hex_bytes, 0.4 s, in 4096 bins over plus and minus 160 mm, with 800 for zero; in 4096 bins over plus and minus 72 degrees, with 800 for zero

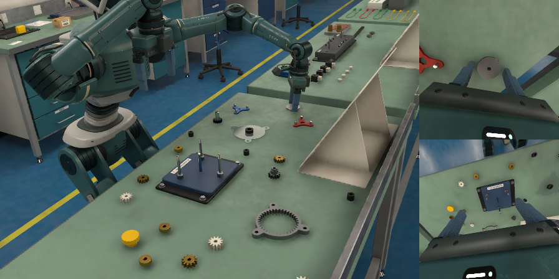R -159 370 1065, 0 100 0, 51 0 86, 110. L 275 651 1488, -11 99 1, 2 -1 100, 64. Base. Camera 669, -3 46 89, 100 6 0

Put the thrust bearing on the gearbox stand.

8008008008008008000008037FC8227FF8047FF800800800800
